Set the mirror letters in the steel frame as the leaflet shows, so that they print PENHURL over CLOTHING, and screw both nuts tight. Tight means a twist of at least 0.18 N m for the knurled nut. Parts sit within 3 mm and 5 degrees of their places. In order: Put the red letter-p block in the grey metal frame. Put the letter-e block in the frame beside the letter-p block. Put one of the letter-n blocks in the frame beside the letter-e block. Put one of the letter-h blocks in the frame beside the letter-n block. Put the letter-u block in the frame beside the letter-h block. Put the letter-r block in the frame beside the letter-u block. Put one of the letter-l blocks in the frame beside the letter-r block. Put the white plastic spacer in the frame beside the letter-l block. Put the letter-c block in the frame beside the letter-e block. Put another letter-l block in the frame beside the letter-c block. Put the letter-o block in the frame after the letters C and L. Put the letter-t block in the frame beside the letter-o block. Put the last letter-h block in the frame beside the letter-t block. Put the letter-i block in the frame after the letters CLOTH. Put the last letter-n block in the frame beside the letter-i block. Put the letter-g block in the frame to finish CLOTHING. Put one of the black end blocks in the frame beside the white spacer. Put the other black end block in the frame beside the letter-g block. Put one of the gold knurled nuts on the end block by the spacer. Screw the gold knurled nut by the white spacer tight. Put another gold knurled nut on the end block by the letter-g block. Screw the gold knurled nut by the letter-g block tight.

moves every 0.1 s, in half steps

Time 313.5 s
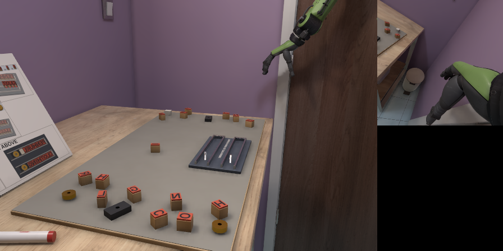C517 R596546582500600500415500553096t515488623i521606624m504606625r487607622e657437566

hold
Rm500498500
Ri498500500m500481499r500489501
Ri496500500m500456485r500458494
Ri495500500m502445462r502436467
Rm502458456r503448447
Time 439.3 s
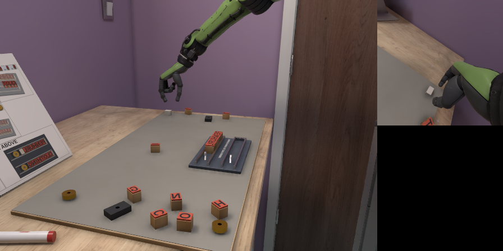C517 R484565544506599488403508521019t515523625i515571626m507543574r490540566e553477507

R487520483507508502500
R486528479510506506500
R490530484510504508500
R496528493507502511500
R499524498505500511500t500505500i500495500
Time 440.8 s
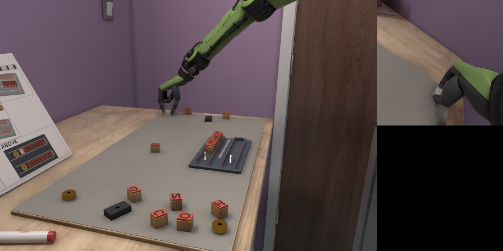C517 R481575540496600497404497526008t515530624i515563625m507543571r490540563e555482508

Rm500500497
Rm500500497r500500497
hold
Rm500500497r500501497
hold
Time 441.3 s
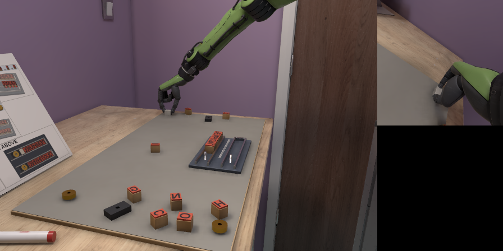C517 R481575540496600497404497526008t515530624i515563625m507544567r490541558e555482508

Rm500500497r500501498
R500494500
R500480500e500482500
R499464498t502519494m500501498r500502499e500466500
R501450498e500452500
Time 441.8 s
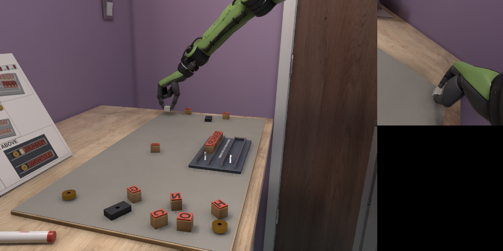C517 R481570540496600497404497526009t515530624i515563625m507544563r490543556e555479508

R503448497e498450501
R502454499e502456499
R502470499e504470501
hold
R500498500
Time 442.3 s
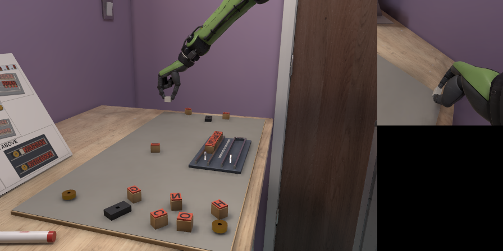C517 R481562540496600497404497526009t515530624i515563625m507545563r490543556e555469508

hold
hold
hold
R486496479504498501500
R472494456511494501500
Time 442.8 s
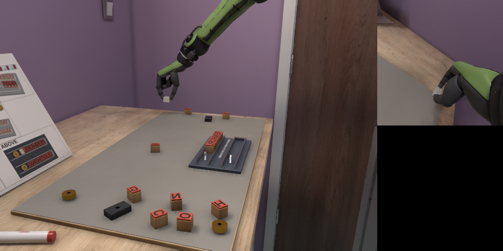C517 R479562538495600499403496525009t515530624i515563625m507545563r490543556e554469508

R458496428517490502500
R457496410519488503500
R461500394518488506500
R470500386513492509500
R479502383506498513500
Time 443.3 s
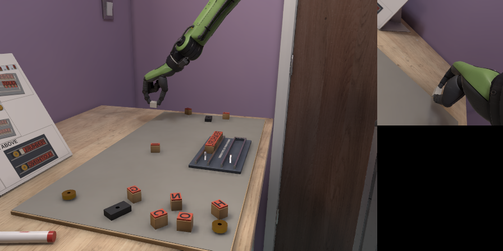C517 R470562514489599512402488516009t515530624i515563625m507545563r490543556e547461504

R490500385500504515500
R506500384496508516500
R523500386495512512500
R544498393494514510500
R563498402493514506500
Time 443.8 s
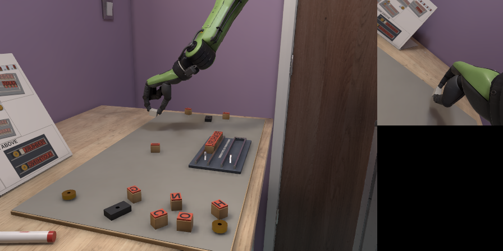C517 R475562485480597511406478525009t515530624i515563625m507545563r490543556e547464503

R579496415492514502500
R590496424492514500500
R598496439493516498500
R604500447492516494500
R608506457491516490500
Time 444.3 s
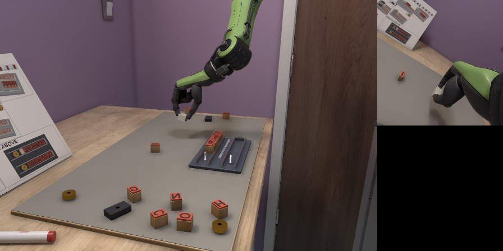C517 R499561467483598506410481539009t515530624i515563625m507545563r490543556e552469506

R608512461489516489500
R592516465489514489500
R569516473489512490500
R539512483492508494500
hold
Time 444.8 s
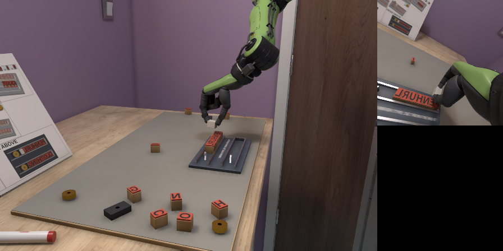C517 R517563461490600500414492550009t515530624i515563625m507545563r490543556e564479509

hold
R500502500
hold
R502500499
R502500499
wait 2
B500500505
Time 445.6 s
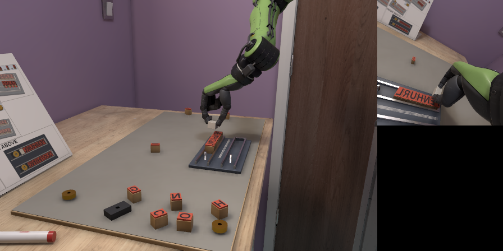C517 R518564461491600500414492550009t515530624i515563625m507545563r490543556e564480509

R502500499 B500500519
R501500498 B500500538
B500500553
R498500494 B500500560
B500500557
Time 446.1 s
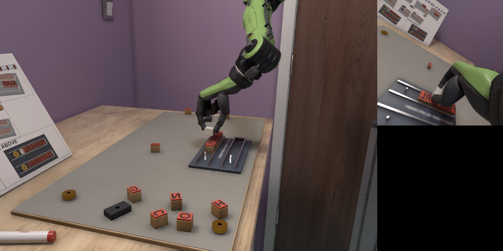C517 R514564443491600498408492538009t515530624i515563625m507545563r490543556e554480497

B500500545
B500500525
R501500504
R502500506
hold
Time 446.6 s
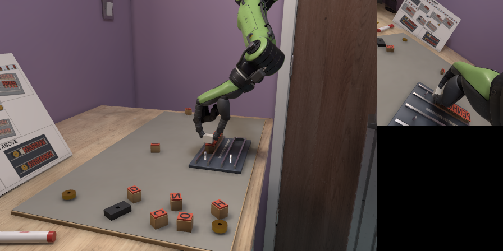C517 R513564432491600498405492530009t515530624i515563625m507545563r490543556e548480489

hold
hold
R501516504499500498500
R502530508500502494500
R502530508
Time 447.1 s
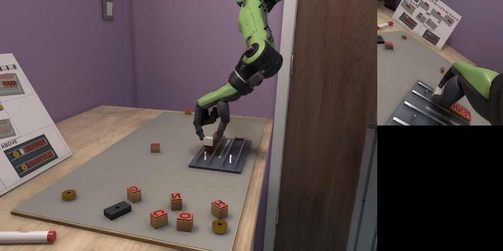C517 R513567433493600498405494530009t515530624i515563625m507545563r490543556e550482490

R501518504
hold
R500502500
R500500500500500500500
hold
hold
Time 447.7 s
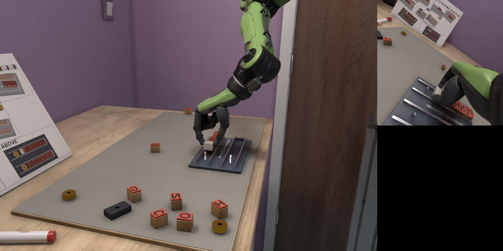C517 R513569434495600498405496531009t515530624i515563625m507545563r490543556e552484490

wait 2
R499498498
hold
R499500498
R499500498
hold
R500500500
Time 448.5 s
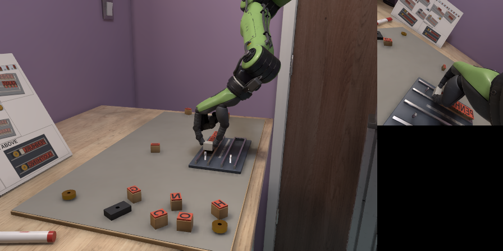C517 R513569433494600498405495531009t515530624i515563625m507545563r490543556e552485490

R501504502
R499508502
R499512502499500498500
R500512500
R500512500499500498500
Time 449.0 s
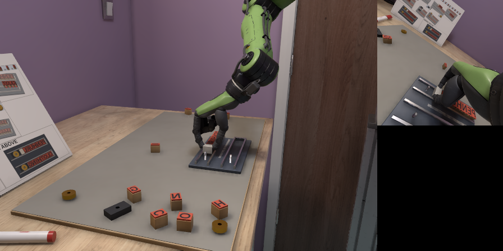C517 R513572434496600498405497531009t515530624i515563625m507545563r490543556e553486490

R500510500
R501508502
R501504504
R501502504500500500500
hold
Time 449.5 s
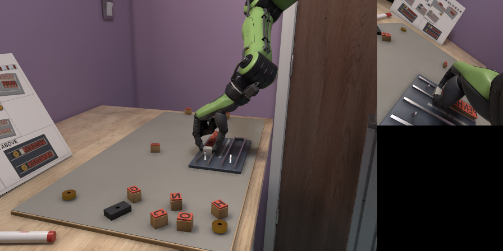C517 R513573435497600497405497531009t515530624i515563625m507545563r490543556e554487490

R502500501
hold
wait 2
Rt501510497i502490497
Rt500501500i500499500
Rt500498500i500501500
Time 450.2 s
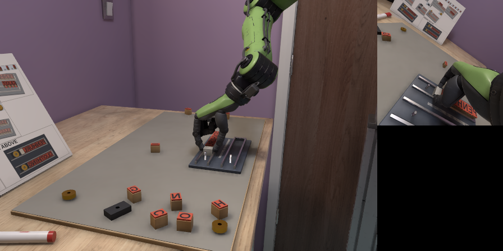C517 R513573435497600497405498531011t515529624i516564626m507545563r490543556e554487490

Rt500497500i500503500
Rt500497500i500503500
Rt500496500i500505500m500499503r500499502
Rm500499506r500499505
Rr500499505
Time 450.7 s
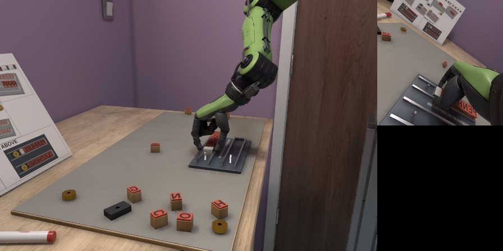C517 R513573435497600497405498531017t515524624i516570625m507543567r490542559e554487490

Rm499500506r500499505
Rm499500506r500499505
R499490498r500499504
R499474496499500504500i499500500r500499503
R495462483502496506500r500499502
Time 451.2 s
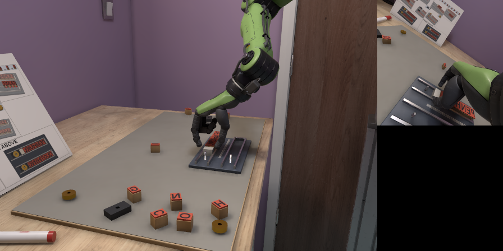C517 R513570434495600497405496531018t515523624i515571626m506543573r490541565e553485490

R488458462506488507500m500500501
R478464442510482506500
R473470431511478503500
R474478424511476501500
R472484425508472500500
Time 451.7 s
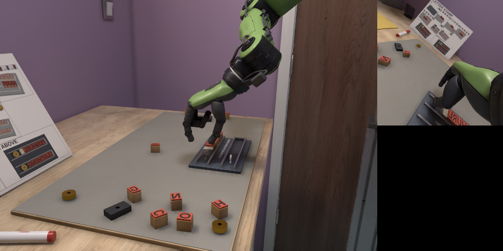C517 R507562418492600504401491513018t515523624i515571626m506543574r490540566e551492484

R470490425506472500500
R470494425506470500500
R471496423506470500500
R471498421506472500500
R471498421508474500500
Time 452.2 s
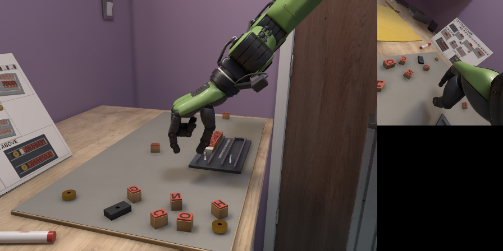C517 R499561399491599508401492487018t515523624i515571626m506543574r490540566e553506470

R471496423510474499500
R471496423510474499500
R471496423512474497500
R472496425514474496500
R474494424514472496500
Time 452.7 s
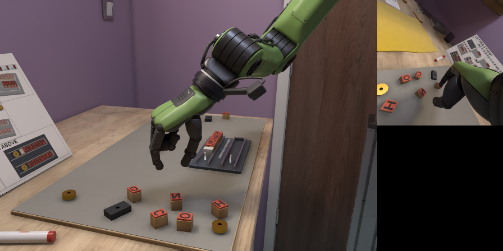C517 R492560379491598517407497464018t515523624i515571626m506543574r490540566e554516448

R475496428514470498500
R476498434512470499500
R482508449510476499500
R490520470506484498500
R496526486502492499500
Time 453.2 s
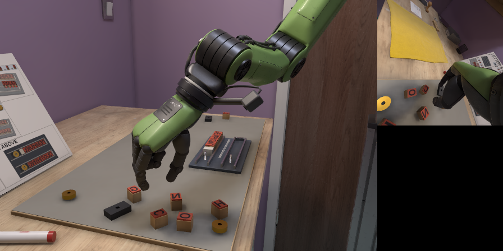C517 R487563366488596524416503445018t515523624i515571626m506543574r490540566e553518431

R499522496498496501500
R500512500498498501500
R502506501
hold
hold
hold
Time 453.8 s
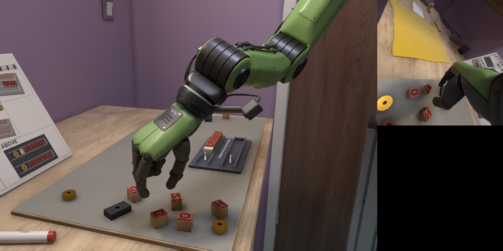C517 R487565366488597523417502444018t515523624i515571626m506543574r490540566e554518431

hold
R500512492499502496500
R500524484497504495500
R501530481497502495500
R500528485497500497500
R500528494
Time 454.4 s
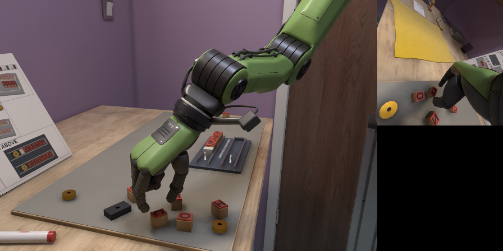C517 R488571363491597521416504445018t515523624i515571626m506543574r490540566e554519427

R501526498499500498500t500503500i500495500
R500518500t500504500i500494500
R500510500t500504500i500494500
R500504500498500501500t500504500i500494500
Rt500503500i501494500
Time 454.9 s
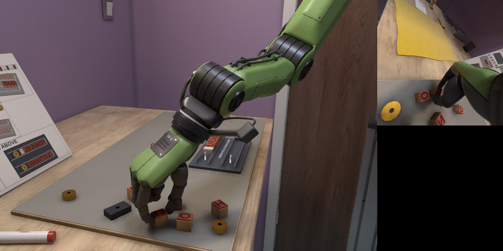C517 R488575362493598520416505445011t515527624i515565626m506543574r490540566e555519426

R500500500500500500500t500499500i500498499
Rt501507498i502491497m500500499r500500499
Rt501515496i502485495m500500497r500500497
Rt502521494i503482494
R500496500m500500497r500500497
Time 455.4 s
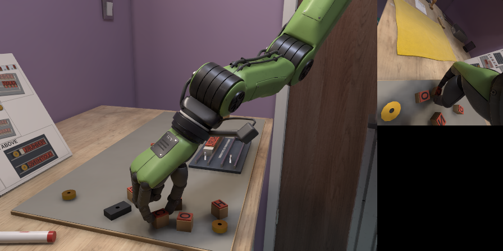C517 R488575362493598520416505445009t515528624i516562625m506543572r490540564e555519426

R502484499501500502500t502520494i503482494m500500497r500500497
R500470500m500500497
R500462500501500504500i502481493m500500497r500500497
R501460502
R505466509501502502500i503481493m500500497r500501497
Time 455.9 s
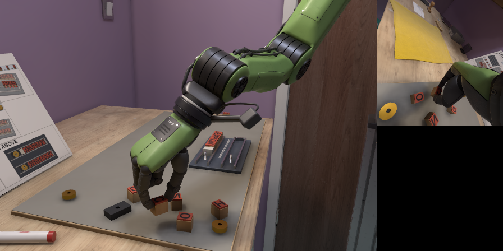C517 R488568362490597521416503445009t515529624i515562625m506544568r490540560e554519427

R506472523501506502500
R514474546497508505500
R524472566496512509500m500500497r500501498
R537470583494512510500
R547466589494514508500
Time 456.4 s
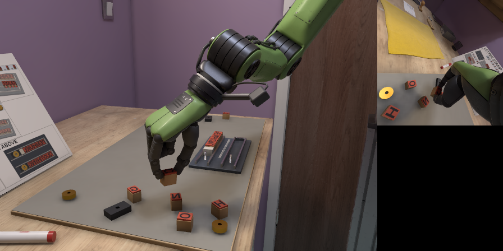C517 R492560375486597519412497452009t515529624i515562625m506544564r490542556e554517444

R555468589495516505500m500501499r500501499
R559472588497518503500
R561478587498522501500
R561482587499526498500
R559488590501532498500
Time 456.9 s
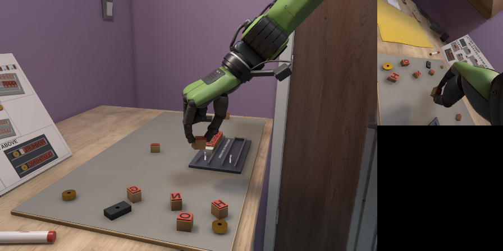C517 R507553398487597518405493468009t515529624i515562625m506545563r490543555e553505471

R557492590503536497500
R557498590505538497500
R555504591505538497500
R553512591504536499500
R549518592502534499500
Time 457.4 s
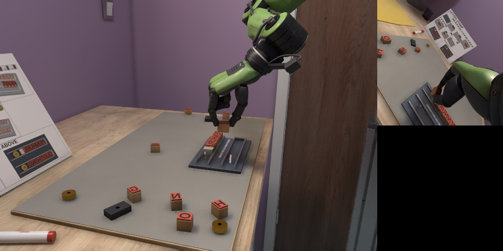C517 R521553422495597523400495499009t515529624i515562625m506545563r490543555e553492485

R544524594502530499500
R539530593499526498500
R539534593498524499500
R537534594497524497500
R535532586497520497500
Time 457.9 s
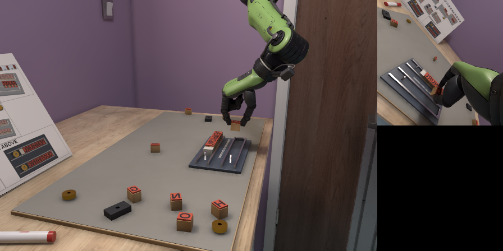C517 R531560446501598522403496522009t515529624i515562625m506545563r490543555e552476494

R530532575497516495500
R520534551497512495500
R510534528498506494500
R505526511498502494500
R503516503
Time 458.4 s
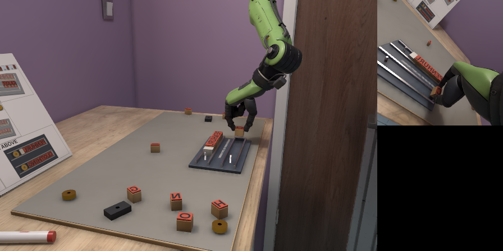C517 R536568458508598519405501531009t515529624i515562625m506545563r490543555e554472498

Rt503520494
hold
R500500500
hold
hold
R502504499
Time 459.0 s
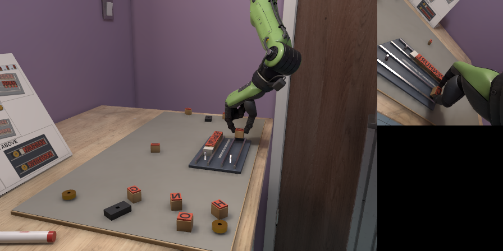C517 R536569458508598519405502531009t516529624i515562625m506545563r490543555e555473498

R502508499499500498500
R502512499
R502512499499500498500
R500512500499500498500
R501510502
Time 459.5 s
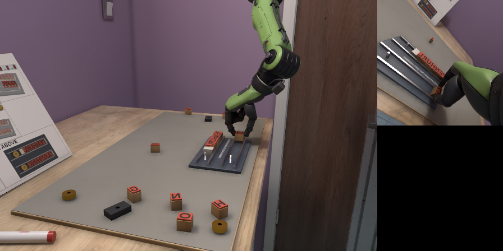C517 R536572458510598518405504531009t516529624i515563626m506545563r490543555e558476499

R501508502
R501504502
R501502504500500500500
hold
hold
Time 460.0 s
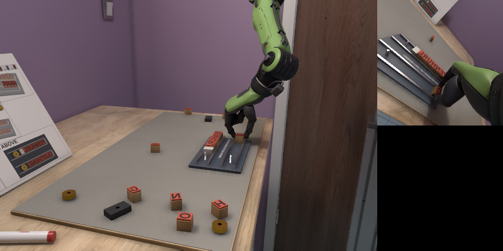C517 R536573459510598518405504531009t516529624i515562625m506545563r490543555e559476499

hold
hold
hold
R501502504
hold
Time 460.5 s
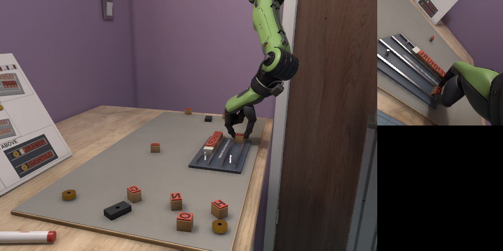C517 R536573459510598518405504531009t516529624i515562625m506545563r490543555e559476499

hold
Rt501514496i502485495
Rt500505499i501495499
Rt500499500i500501500
Rt500498500i500502500
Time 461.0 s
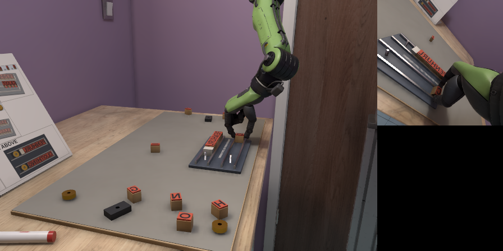C517 R536573459511598518405504531011t516528624i515563626m506545563r490543555e559476499

Rt500497500i499503500
Rt500496500i500504500
Rt500495500i500506500m500499505r500498505
Rt499498500m500499504r500497506
Ri500502500m500498508r500497507
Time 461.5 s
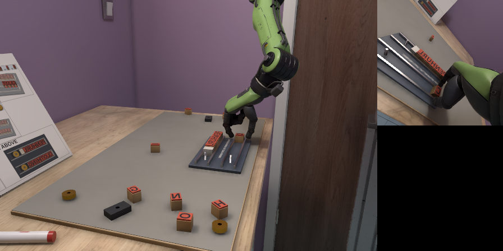C517 R536573459511598518405504531019t515523624i515570626m506543567r490540560e559476499

Rm500500506r500499506
R501496498m500500506
R501484496501500502500
R497470490500500506500r500501501
R485462469499508513500m500501501
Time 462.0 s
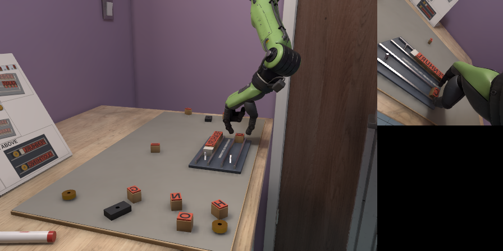C517 R536569458508598518405502532018t515523624i515570626m506543573r490540565e556474498

R473460447497516519500
R466464426495526520500
R462468419495532520500
R457474416494536516500
R449480418493536512500
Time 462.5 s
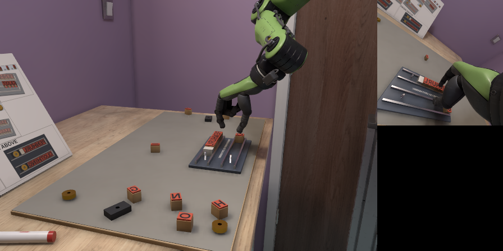C517 R526561438496599513417489555019t515523624i515570626m507544574r490541566e560492490

R440492423492536510500
R430500425492536508500
R421506430491538506500
R414506432489538507500
R410506433489538505500
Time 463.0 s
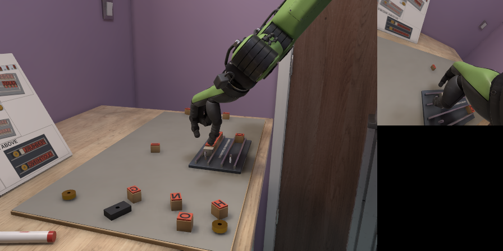C517 R507562419494600507441490580019t515523624i515570626m507544574r490541566e557511465

R410504435490538503500
R417500435490538501500
R423496436489538499500
R434492437487536499500
R446490436489536497500
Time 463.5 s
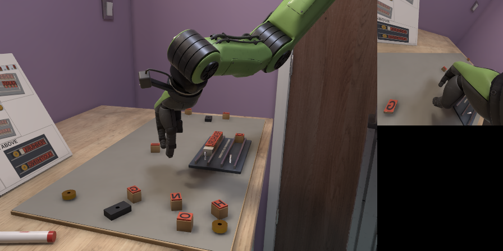C517 R487561402497600500471499596019t515523624i515570626m507544574r490541566e546513436

R460490434488536495500
R471490431490536492500
R487490429492538492500
R501492427494538491500
R520498428495538491500
